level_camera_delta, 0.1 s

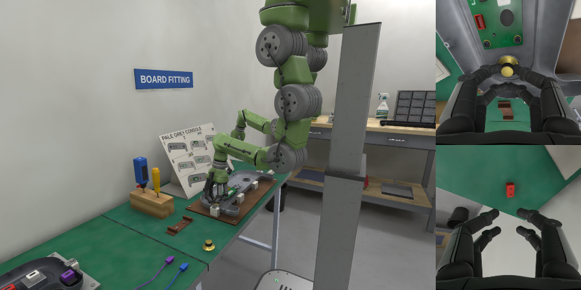R 101 418 1528, -22 91 35, -97 -20 -11, 29, tips 18 -23 147, 18 22 147, -18 22 147, -18 -22 147. L -23 484 922, -16 98 -9, 74 6 -67, 15, tips 18 13 145, 18 -17 146, -18 -4 142, -18 5 142. Base. Camera 519, 0 25 97, 100 1 0

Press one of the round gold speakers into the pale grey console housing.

R500500500500500500501t500500500i500501500m500500500r500500500 L501498501499500500486t500469482i500544471m500532477r500467476 B500500500
